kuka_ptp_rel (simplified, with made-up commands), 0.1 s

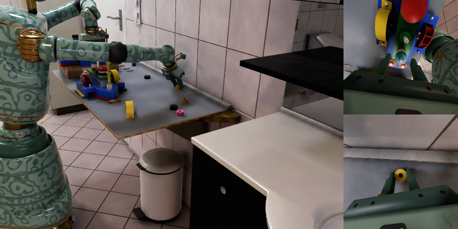R joints 101 15 -97 43 -106 60 -11, 785 -149 791, 44 20 -88, 41 -91 0, 30. L joints 125 18 -92 117 -105 103 -15, 395 20 930, 0 0 -100, -99 -15 0, 53. Torso joints 179. Base. Camera 100 -1590 1331, 38 83 -40, 91 -40 2

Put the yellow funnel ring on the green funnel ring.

R: PTP_REL {A1 -0.04, A2 -0.10, A3 0.03, A4 -0.21, A5 0.06, A6 0.01, A7 -0.14}
R: GRIP(28.4)
L: PTP_REL {A1 0.80, A2 0.83, A3 -0.32, A4 -3.40, A5 0.69, A6 0.79, A7 -3.03}
